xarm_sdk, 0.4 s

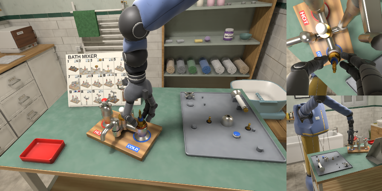R 707 -23 118, 1 0 -100, 25 -97 0, 35, tips 0 -30 177, 15 28 178, -15 28 179. Base. Camera 228 146 552, 78 -31 -54, -40 -91 -6
arm.set_servo_cartesian([707.3, -23.4, 118.0, -179.9, -0.5, 14.6])
arm.set_gripper_position(196)
arm.move_thumb(0.0, -29.7, 176.8)
arm.move_index(15.2, 27.9, 178.3)
arm.move_middle(-15.2, 27.8, 178.5)
base.move(0.0, 0.0, 0.0)

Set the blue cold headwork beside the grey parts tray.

arm.set_servo_cartesian([707.2, -23.7, 117.6, -179.9, -0.5, 8.1])
arm.set_gripper_position(195)
arm.move_thumb(0.0, -29.4, 176.8)
arm.move_index(15.2, 28.5, 178.3)
arm.move_middle(-15.2, 28.0, 178.5)
base.move(0.0, 0.1, 0.0)
